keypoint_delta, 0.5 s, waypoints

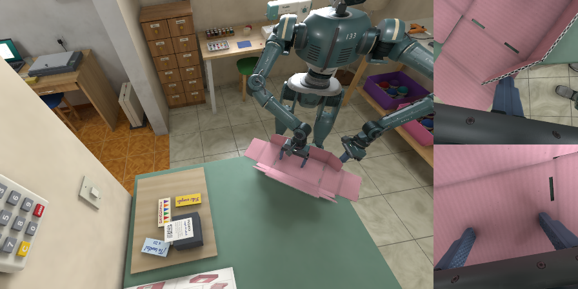R 314 911 600, -5 99 -9, -87 0 50, 100. L 528 884 560, -40 90 -19, 10 25 96, 0. Base. Camera 1727, -6 78 63, 100 8 0

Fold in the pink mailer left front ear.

R500510503505500499496500502 L423487505502501504502502504 B500500500
